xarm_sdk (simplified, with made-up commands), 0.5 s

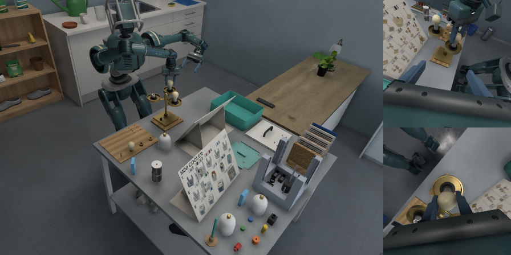R 399 72 261, -1 -1 -100, 56 83 -1, 40. L 394 263 309, 14 -81 -57, -99 -17 0, 99. Base. Camera 1526 -1063 1193, -48 61 -63, 74 67 8
right.set_servo_cartesian([399.1, 71.9, 260.6, -179.2, -0.5, 145.8])
right.set_gripper_position(312)
left.set_servo_cartesian([394.1, 263.5, 309.3, 179.6, -55.3, -79.9])
left.set_gripper_position(768)
base.move(0.0, 0.0, 0.0)

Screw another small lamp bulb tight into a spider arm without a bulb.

right.set_servo_cartesian([398.8, 71.9, 264.4, -179.2, -0.5, 145.7])
right.set_gripper_position(434)
left.set_servo_cartesian([394.1, 263.1, 309.3, 179.6, -55.2, -79.9])
